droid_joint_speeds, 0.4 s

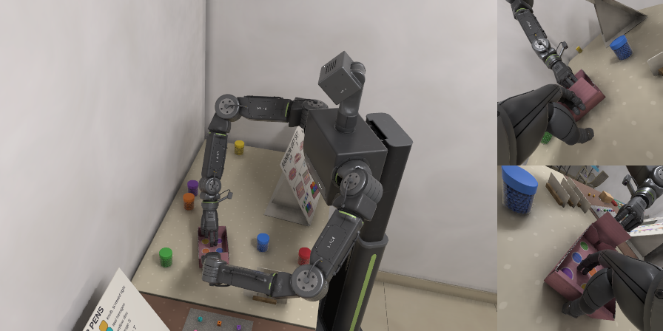R joints 90 28 -143 93 -40 10 112, 443 -109 17, 0 -8 -100, 13 99 -8, 59, tips 13 3 104, 20 75 105, 5 76 105, -8 34 56, -18 33 50. L joints 41 36 -60 79 102 -62 -78, 471 89 53, -3 -22 -98, 12 97 -22, 33, tips 13 -17 104, 20 -62 105, 5 -62 105, -8 -34 56, -17 -33 50. Torso joints 778. Base. Camera 697 1204 1335, -22 -78 -59, -97 23 6

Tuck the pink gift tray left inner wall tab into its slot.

[-0.01, 0.00, 0.00, -0.01, 0.00, 0.00, 0.00, 0.19, 0.000, 0.000, 0.000, 0.000, 0.000, 0.000, -0.002, 0.000, 0.000, 0.000, 0.000, 0.000, 0.000, 0.000, 0.000, 0.06, -0.10, -0.08, 0.13, -0.07, 0.11, 0.22, 0.59, 0.000, 0.000, 0.000, 0.000, 0.000, 0.000, 0.000, 0.000, 0.000, 0.000, 0.000, 0.000, 0.000, 0.000, 0.000, 0.002, 0.000, 0.000, 0.000]
